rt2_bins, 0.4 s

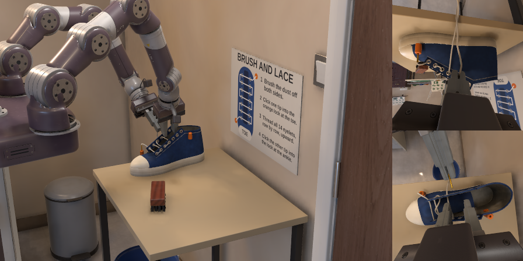R 503 -9 132, 19 38 -90, 98 -9 17, 26. L 506 69 119, 11 -77 -63, 98 -2 20, 2. Base. Camera -353 -1557 782, 50 80 -35, 85 -53 -1

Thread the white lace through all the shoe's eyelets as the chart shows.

0 128 128 128 128 128 128 185 128 127 123 128 128 128 255 128 128 128
